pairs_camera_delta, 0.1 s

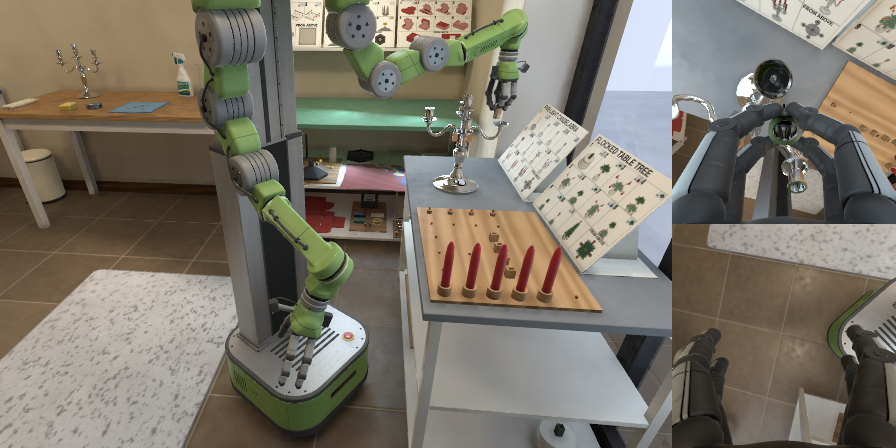R -105 301 920, -37 86 34, -14 -42 90, 126, tips 18 -74 147, 18 74 147, -18 74 147, -18 -74 147. L 560 -404 1390, 0 87 48, 29 46 -84, 3, tips 20 9 145, 18 -10 145, -18 -9 145, -18 11 145. Base. Camera 1379, -1 -87 -49

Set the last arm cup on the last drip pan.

R: position x=+0 y=+0 z=+0 rotation rx=+0.1 ry=+0.0 rz=+0.0 thumb thumb_x=+0 thumb_y=+0 thumb_z=+0 index index_x=+0 index_y=+0 index_z=+0 middle middle_x=+0 middle_y=+0 middle_z=+0 ring ring_x=+0 ring_y=+0 ring_z=+0 | L: position x=+7 y=-14 z=+10 rotation rx=+0.5 ry=-5.5 rz=-3.5 grip=-3 thumb thumb_x=-1 thumb_y=-11 thumb_z=-5 index index_x=+0 index_y=+17 index_z=-7 middle middle_x=+0 middle_y=+16 middle_z=-8 ring ring_x=+0 ring_y=-17 ring_z=-7 | base forward=+0 left=+0 turn_left=+0.0
